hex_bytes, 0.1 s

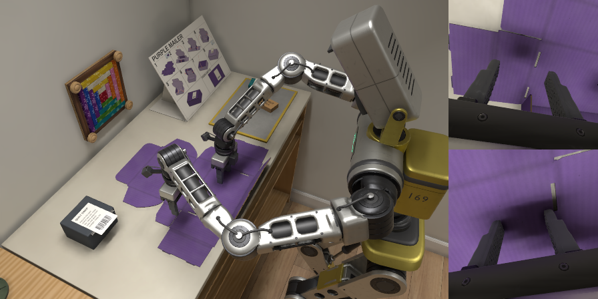R -5 995 913, -1 100 1, 44 0 90, 54. L -137 915 722, 3 100 7, 43 -7 90, 60. Base. Camera 1010, 0 69 72, 100 0 0

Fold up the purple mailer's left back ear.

8008008008008008008248B17B78A4800800800745800800800
